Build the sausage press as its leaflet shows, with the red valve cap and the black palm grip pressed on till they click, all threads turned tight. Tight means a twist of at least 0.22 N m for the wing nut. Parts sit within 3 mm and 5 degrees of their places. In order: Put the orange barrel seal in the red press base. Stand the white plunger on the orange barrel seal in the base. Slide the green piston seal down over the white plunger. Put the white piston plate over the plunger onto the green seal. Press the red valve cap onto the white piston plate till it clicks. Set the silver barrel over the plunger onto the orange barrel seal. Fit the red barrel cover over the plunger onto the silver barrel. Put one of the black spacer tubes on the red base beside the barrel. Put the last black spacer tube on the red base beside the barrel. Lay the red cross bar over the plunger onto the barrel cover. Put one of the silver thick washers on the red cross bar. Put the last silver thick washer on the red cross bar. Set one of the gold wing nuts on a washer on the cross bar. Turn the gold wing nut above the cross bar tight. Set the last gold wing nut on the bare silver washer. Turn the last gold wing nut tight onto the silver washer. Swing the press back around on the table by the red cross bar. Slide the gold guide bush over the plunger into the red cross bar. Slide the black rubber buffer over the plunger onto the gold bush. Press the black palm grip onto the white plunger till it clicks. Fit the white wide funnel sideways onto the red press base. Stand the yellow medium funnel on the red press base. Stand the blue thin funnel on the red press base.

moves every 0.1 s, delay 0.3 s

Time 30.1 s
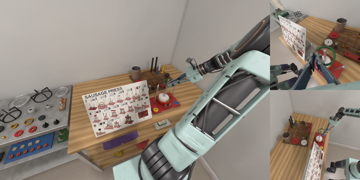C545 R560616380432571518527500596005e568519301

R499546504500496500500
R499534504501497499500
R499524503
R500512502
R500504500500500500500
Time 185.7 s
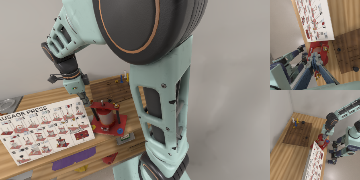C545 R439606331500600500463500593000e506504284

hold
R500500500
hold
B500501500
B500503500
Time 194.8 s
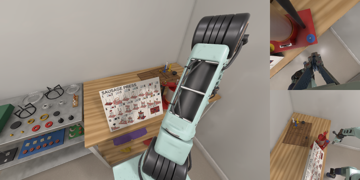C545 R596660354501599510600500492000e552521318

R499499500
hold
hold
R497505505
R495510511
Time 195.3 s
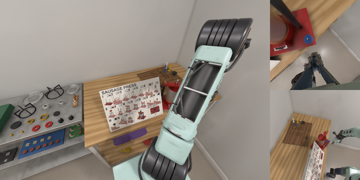C545 R598664355502599513599500488000e555523318

R494511514500500501500
R495509514
R498505512e498507509
R501503509e498505507
R504501508e500503504
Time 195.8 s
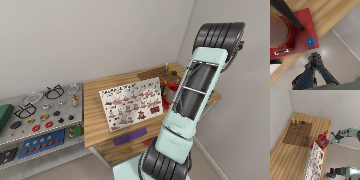C545 R596668359501599513599500488000e555525321

R505500507e501503503
R507499509e501503503
R508499511e501503503
R509499512e501502501
Re501501500
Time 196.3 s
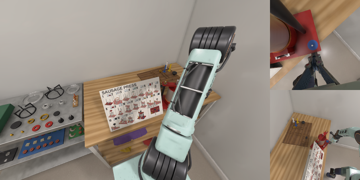C545 R596669362500599512599501488000e555528325

hold
hold
R510499514
R512499517
R514499518
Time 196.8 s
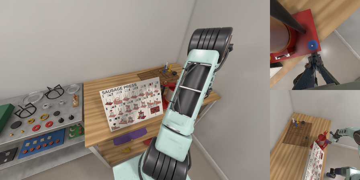C545 R596669363499599510599502488000e555529326

R512500515503501498500
R512499515
R513499517
R510500514
hold
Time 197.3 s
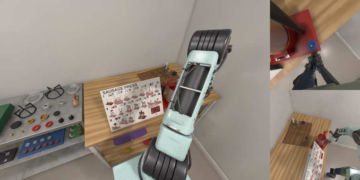C545 R598669366499599511599503489000e555530328

hold
hold
R505498503502498498500
R503497498502495498500
R500497493502495498500
R497496489501496499500
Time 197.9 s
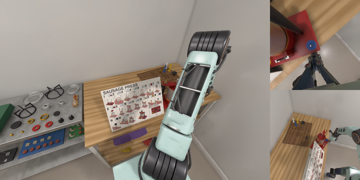C545 R599669367499599511599502489000e556531328

R497487491500501500500
R498477494500507500500
R497468495499513500500
R497463496497516501500
R497463497496518501500
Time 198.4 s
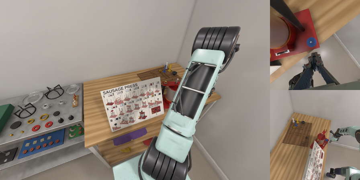C545 R599667364500599513600500496000e555527323

R499466498495518502500
R499466500494518502500
R500466503494517502540
R499466506496517502540
R500466509497518502540
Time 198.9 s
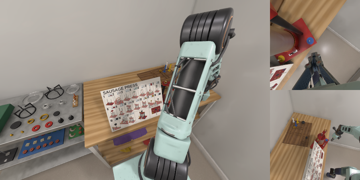C545 R598650362503600509595500470000e543519319

R499465511498518502540
R499465514499518501532e489500503
R499465516499518500500e489500503
R498468519500518500500e492501503
R497471520501518500500
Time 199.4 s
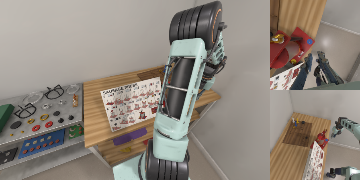C545 R597629365500600501578500438032e536517318

R494476520500518500500
R492481520500518500500
R490486521500518499500
R488491521500518499500
R486495523500518500500
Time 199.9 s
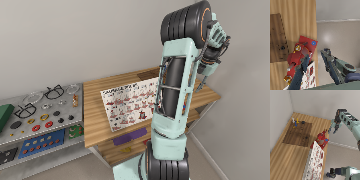C545 R596612375500600500553500415050e531518320

R484500523501518501500
R482504522501518500500
R477508519500517500500
R474513516500515501500
R477515510500511501500
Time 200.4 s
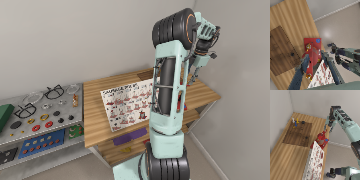C545 R590607385501600500524499403050e527522326

R483514503500505501500
R491508499501502501500
hold
hold
hold
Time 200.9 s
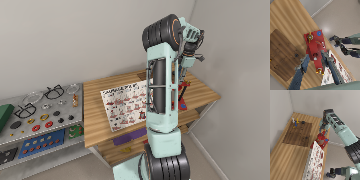C545 R577614393500600499498499400050e521525329

R499509500499499500500
R498517501
R499518501
R500512501
R500507500
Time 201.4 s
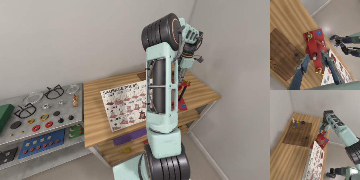C545 R576615393500600500497500400050e520525329

hold
hold
R500500499500500500473
hold
R500500500
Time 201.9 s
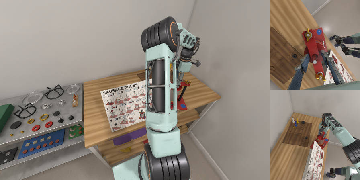C545 R576622393500600499498499400050e520526331

hold
hold
hold
R500499500
R500495500
